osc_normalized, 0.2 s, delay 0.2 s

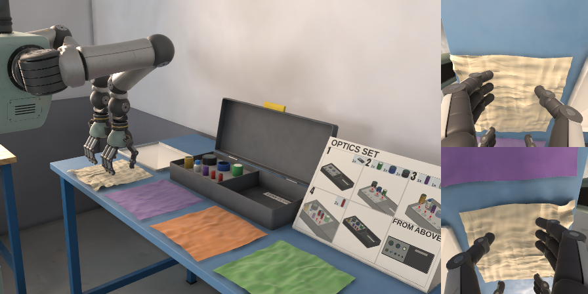R 417 -27 55, -1 1 -100, -100 6 1, 71, tips 0 -45 145, 23 44 147, 0 44 146, -23 45 146. L 426 118 54, -1 -1 -100, 100 -6 -1, 72, tips 0 45 145, 23 -44 146, 0 -45 147, -23 -44 146. Base. Camera -426 -1441 647, 66 69 -30, 73 -69 2

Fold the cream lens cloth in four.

[0.000, 0.000, 0.000, 0.000, 0.000, 0.000, -0.01, 0.000, -0.002, 0.000, 0.000, -0.018, 0.000, 0.000, -0.017, 0.000, 0.000, -0.018, 0.000, 0.002, 0.000, 0.001, 0.000, 0.000, 0.000, 0.02, 0.000, 0.005, 0.000, 0.000, 0.008, 0.000, 0.000, 0.012, 0.000, 0.000, 0.000, 0.000, 0.000, 0.000, 0.000]
